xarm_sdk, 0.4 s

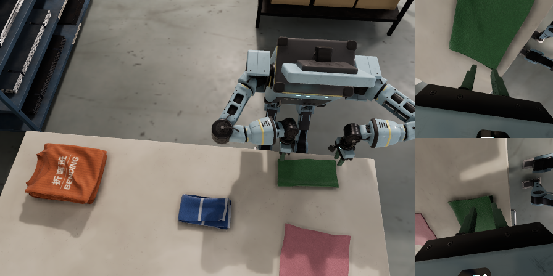R 365 -85 893, 23 -1 -97, -97 0 -23, 33. L 368 195 890, 21 0 -98, -96 -20 -21, 33. Base. Camera 1071 -351 2418, -45 -7 -89, -10 99 -3
right.set_servo_cartesian([364.6, -85.2, 892.6, -166.8, -0.2, -90.3])
right.set_gripper_position(258)
left.set_servo_cartesian([367.7, 195.0, 890.5, -168.0, -2.6, -78.5])
left.set_gripper_position(254)
base.move(0.0, 0.0, 0.0)

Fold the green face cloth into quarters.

right.set_servo_cartesian([373.9, -104.1, 918.6, -168.4, -0.3, -90.4])
right.set_gripper_position(277)
left.set_servo_cartesian([378.7, 196.7, 910.2, -170.6, -4.6, -62.4])
left.set_gripper_position(277)
base.move(0.0, -0.1, 0.0)
